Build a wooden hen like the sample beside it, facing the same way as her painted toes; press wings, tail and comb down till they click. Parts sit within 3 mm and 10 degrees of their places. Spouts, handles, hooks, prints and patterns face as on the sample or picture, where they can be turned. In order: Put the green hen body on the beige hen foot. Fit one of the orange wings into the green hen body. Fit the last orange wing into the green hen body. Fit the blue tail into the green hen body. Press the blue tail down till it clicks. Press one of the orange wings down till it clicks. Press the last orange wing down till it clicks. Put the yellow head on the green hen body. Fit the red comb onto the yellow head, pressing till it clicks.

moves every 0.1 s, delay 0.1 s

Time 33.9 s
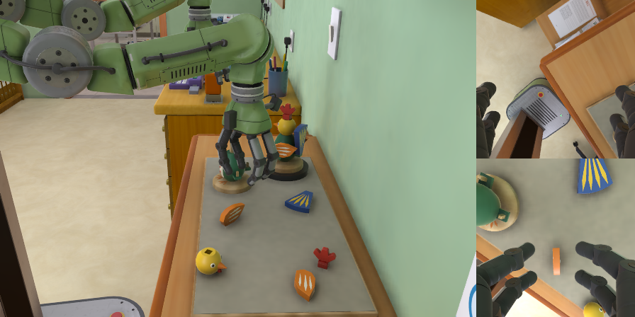C526 R503597435500600500571500429044t519470647i518530646m482530647r482470647e430538411 L473576540500600500585500447126t518574647i518426647m482426647r482574647e406534509

hold
R498495500
R498489500
R499487500
R500490499
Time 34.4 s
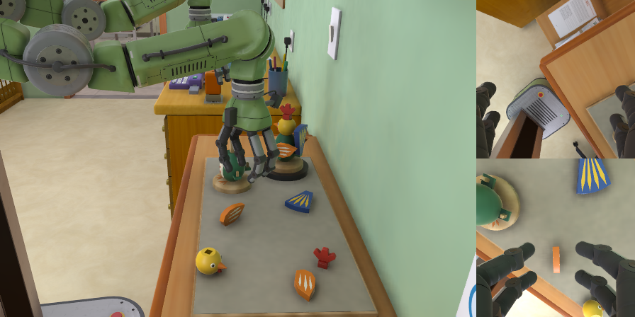C526 R503596435500600500571500429044t519470647i518530646m482530647r482470647e430537411 L473576540500600500585500447126t518574647i518426647m482426647r482574647e406534509

R499495499
R499500499
R499510500
R499519500
R499528499
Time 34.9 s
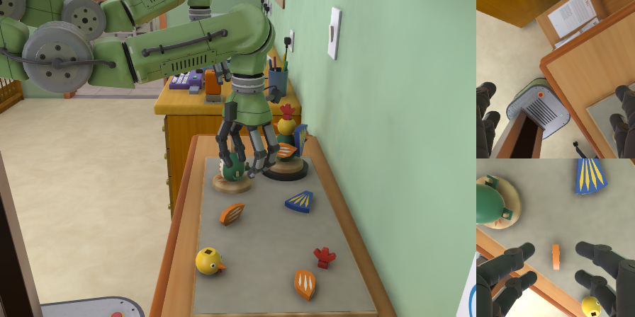C526 R503593435500600500571500429044t519470647i518530646m482530647r482470647e430537411 L473576540500600500585500447126t518574647i518426647m482426647r482574647e406534509

R500533499
R499528499
R499518500
R499507500
hold
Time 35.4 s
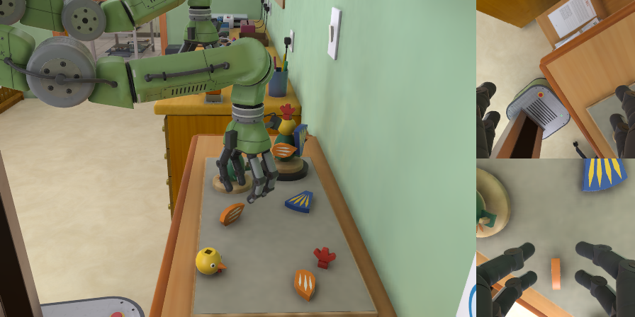C526 R503608435500600500571500429044t519470647i518530646m482530647r482470647e430542411 L473576540500600500585500447126t518574647i518426647m482426647r482574647e406534509

hold
R499495499
R499489499
R499480500
R500474500
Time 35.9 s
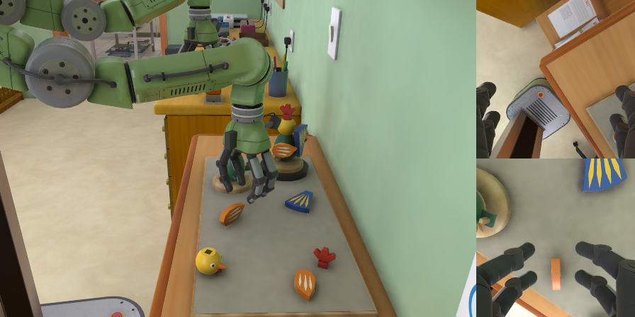C526 R503606435500600500571500429044t519470647i518530646m482530647r482470647e429542411 L473576540500600500585500447126t518574647i518426647m482426647r482574647e406534509

R499477500
R499484499
R499492499
hold
R499499500
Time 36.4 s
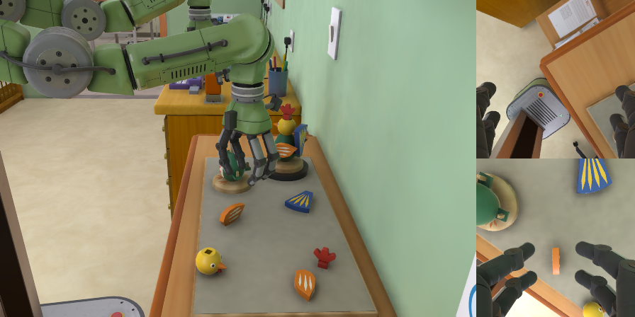C526 R503597435500600500571500429044t519470647i518530646m482530647r482470647e430538411 L473576540500600500585500447126t518574647i518426647m482426647r482574647e406534509

hold
R499499500
R499494500
R499489500
R499488500
R499490499
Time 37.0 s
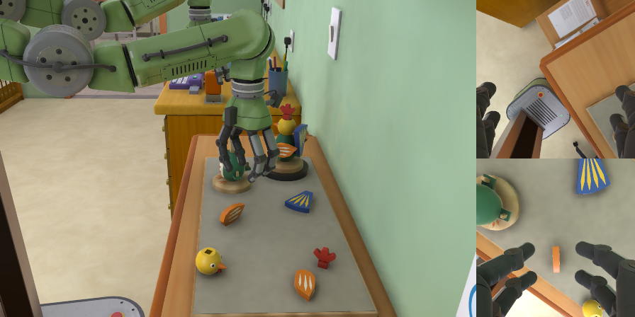C526 R503595435500600500571500429044t519470647i518530646m482530647r482470647e430537411 L473576540500600500585500447126t518574647i518426647m482426647r482574647e406534509

hold
R500500499
R500510500
R499520500500499500500
R498529500
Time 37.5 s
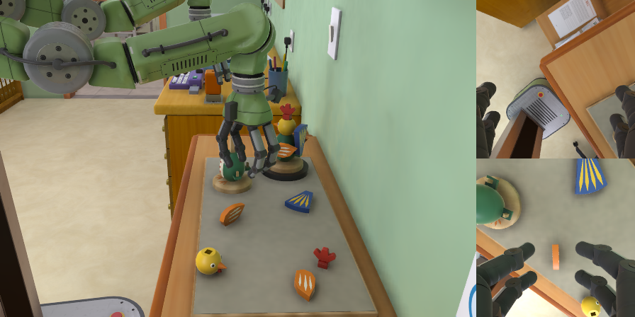C526 R503594435500600500571500429044t519470647i518530646m482530647r482470647e430537411 L473576540500600500585500447126t518574647i518426647m482426647r482574647e406534509

R499532499
R499527499
R499518500
R499508500
hold
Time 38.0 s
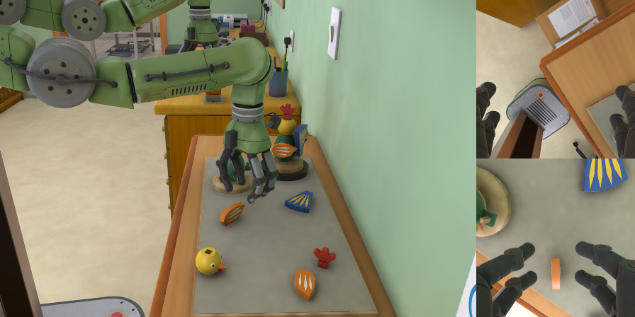C526 R503608435500600500571500430044t519470647i518530646m482530647r482470647e430542411 L473576540500600500585500447126t518574647i518426647m482426647r482574647e406534509

hold
hold
R499495499
R499489500
R500480500
R500474500
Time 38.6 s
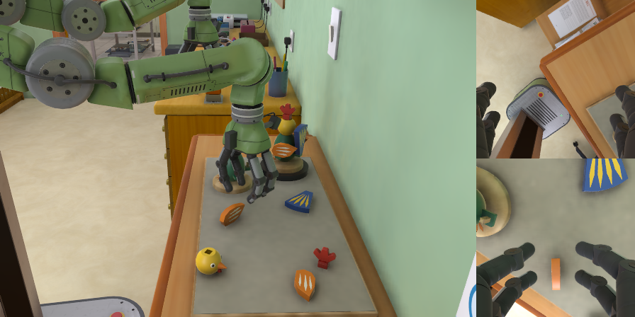C526 R503606435500600500571500430044t519470647i518530646m482530647r482470647e430542411 L473576540500600500585500447126t518574647i518426647m482426647r482574647e406534509

R499476499
R498484499
R499492499
hold
hold
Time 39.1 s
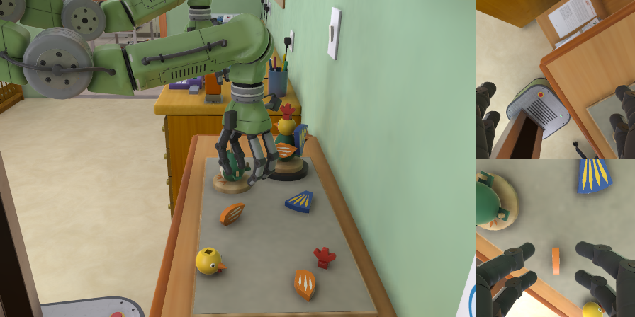C526 R503597435500600500571500430044t519470647i518530646m482530647r482470647e430538411 L473576540500600500585500447126t518574647i518426647m482426647r482574647e406534509

R499500500
R499499500
R499494500
R499489500
R499488499
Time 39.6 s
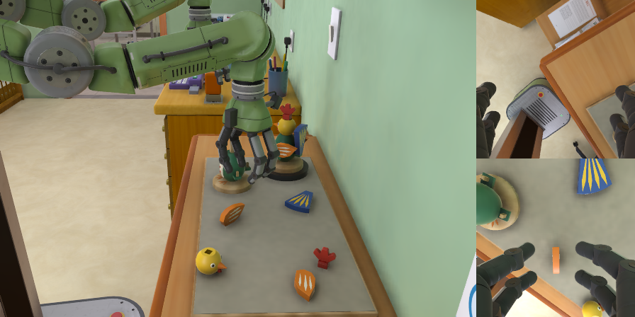C526 R503596435500600500571500430044t519470647i518530646m482530647r482470647e430538411 L473576540500600500585500447126t518574647i518426647m482426647r482574647e406534509

R499490499
hold
R499500500
R499510500
R499520500
